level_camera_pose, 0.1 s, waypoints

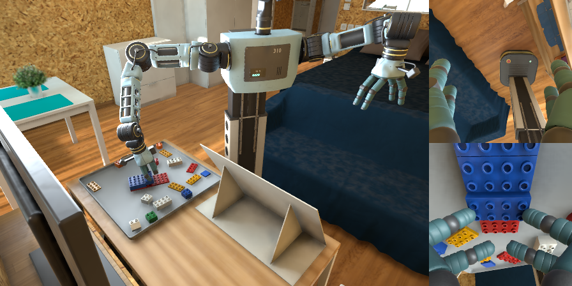R -267 693 896, 25 96 9, -35 0 94, 47, tips 19 -33 116, 19 30 114, -19 14 107, -19 -14 107. L 513 341 797, 0 100 0, -97 0 -23, 112, tips 19 66 131, 19 -66 131, -19 -66 131, -19 66 131. Base. Camera 733, -1 52 85, 100 2 0
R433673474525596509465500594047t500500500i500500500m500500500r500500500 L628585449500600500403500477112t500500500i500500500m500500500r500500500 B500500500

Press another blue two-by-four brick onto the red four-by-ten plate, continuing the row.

R433674474525596510465500594032t500514494i500480487m500499499
